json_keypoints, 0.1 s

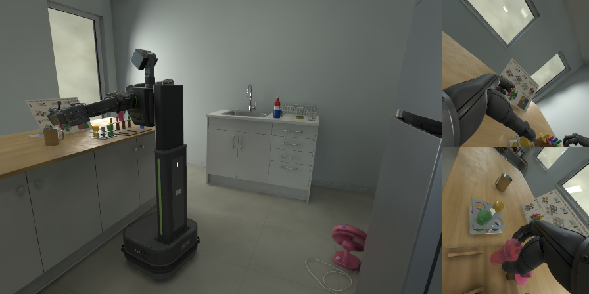R 535 -134 1035, 0 0 -100, 51 86 0, 39, tips 13 12 104, 21 64 105, 5 63 105, -9 35 47, -18 35 43. L 450 334 1092, 35 -94 0, -94 -35 0, 81, tips 13 10 103, 18 -89 104, 3 -90 105, -11 -90 102, -24 -88 86. Base. Camera -1174 1174 1305, 49 -83 -26, -86 -51 3
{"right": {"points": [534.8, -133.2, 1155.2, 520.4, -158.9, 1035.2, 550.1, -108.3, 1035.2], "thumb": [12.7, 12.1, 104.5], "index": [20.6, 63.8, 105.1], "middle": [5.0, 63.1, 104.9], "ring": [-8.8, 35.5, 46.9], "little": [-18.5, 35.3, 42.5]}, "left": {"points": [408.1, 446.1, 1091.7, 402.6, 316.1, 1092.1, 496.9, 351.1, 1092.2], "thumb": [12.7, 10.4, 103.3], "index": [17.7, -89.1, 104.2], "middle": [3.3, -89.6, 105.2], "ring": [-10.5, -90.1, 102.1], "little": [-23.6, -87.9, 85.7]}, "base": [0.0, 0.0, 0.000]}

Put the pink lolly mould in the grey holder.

{"right": {"points": [516.7, -72.5, 1163.6, 506.0, -91.2, 1043.5, 528.4, -53.0, 1043.7], "thumb": [12.8, 23.7, 102.3], "index": [19.9, 58.9, 104.3], "middle": [5.0, 57.3, 103.2], "ring": [-9.0, 35.7, 46.7], "little": [-18.1, 35.3, 42.4]}, "left": {"points": [408.1, 446.4, 1091.6, 402.5, 316.4, 1092.0, 496.9, 351.3, 1092.1]}}
